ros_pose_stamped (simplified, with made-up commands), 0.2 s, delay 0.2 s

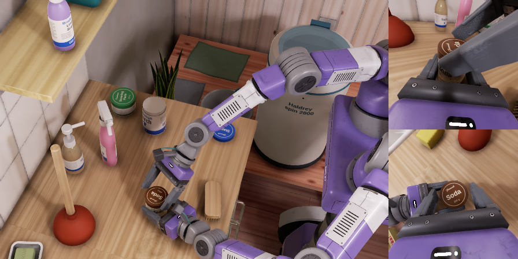R 600 240 88, 39 51 -77, 79 -61 0, 79. L 603 237 37, 82 -52 -25, -53 -85 0, 62. Camera 384 1017 1358, 10 -63 -77, -97 -22 5
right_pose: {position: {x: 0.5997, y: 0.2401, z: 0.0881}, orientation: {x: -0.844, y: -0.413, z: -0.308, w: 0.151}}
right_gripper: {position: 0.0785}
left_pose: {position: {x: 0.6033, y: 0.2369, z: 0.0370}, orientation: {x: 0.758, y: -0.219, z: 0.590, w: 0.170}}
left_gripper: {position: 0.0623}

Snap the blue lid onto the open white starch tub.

right_pose: {position: {x: 0.5871, y: 0.2137, z: 0.1010}, orientation: {x: -0.854, y: -0.392, z: -0.311, w: 0.143}}
right_gripper: {position: 0.0935}
left_pose: {position: {x: 0.6034, y: 0.2371, z: 0.0371}, orientation: {x: 0.758, y: -0.218, z: 0.591, w: 0.170}}
left_gripper: {position: 0.0499}
